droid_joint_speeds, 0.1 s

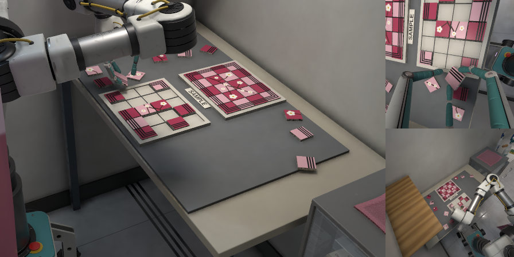R joints 109 4 -93 127 85 -92 -48, 423 144 71, 24 -3 -97, -96 17 -24, 48, tips 0 -27 199, 29 15 200, -28 15 200. Torso joints 215. Base. Camera 87 -1282 922, 30 76 -58, 94 -33 6

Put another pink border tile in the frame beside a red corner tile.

[0.00, 0.32, -0.02, 0.20, 0.23, 0.02, 1.35, 0.81, 0.000, 0.000, 0.000, 0.000, 0.000, 0.000, 0.000, 0.000, 0.000, 0.007, 0.000, 0.000, 0.00]
